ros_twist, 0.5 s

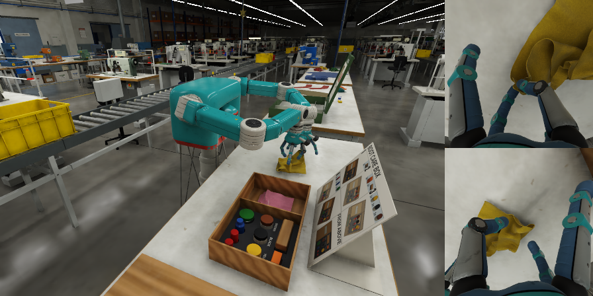R 479 -85 110, 0 0 -100, -100 3 0, 46, tips 0 -29 123, 93 0 112, 0 30 123, -96 0 108. L 514 108 58, 0 1 -100, -5 -100 -1, 0, tips 0 5 123, 75 0 122, 0 -8 123, -76 0 121. Base. Camera 555 -1097 616, -36 83 -43, 92 39 -1

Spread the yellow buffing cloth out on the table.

right_twist: {linear: {x: 0.045, y: 0.049, z: -0.043}, angular: {x: 0.01, y: 0.00, z: 0.10}}
right_gripper: {position: 0.046}
right_thumb: {thumb_x: 0.000, thumb_y: 0.000, thumb_z: 0.000}
right_index: {index_x: 0.000, index_y: 0.000, index_z: 0.000}
right_middle: {middle_x: 0.000, middle_y: 0.000, middle_z: 0.000}
right_ring: {ring_x: 0.000, ring_y: 0.000, ring_z: 0.000}
left_twist: {linear: {x: -0.001, y: 0.014, z: -0.013}, angular: {x: 0.00, y: 0.00, z: 0.00}}
left_gripper: {position: 0.000}
left_thumb: {thumb_x: 0.000, thumb_y: 0.000, thumb_z: 0.000}
left_index: {index_x: 0.000, index_y: 0.000, index_z: 0.000}
left_middle: {middle_x: 0.000, middle_y: 0.000, middle_z: 0.000}
left_ring: {ring_x: 0.000, ring_y: 0.000, ring_z: 0.000}
cmd_vel: {linear: {x: 0.000, y: 0.000}, angular: {z: 0.000}}
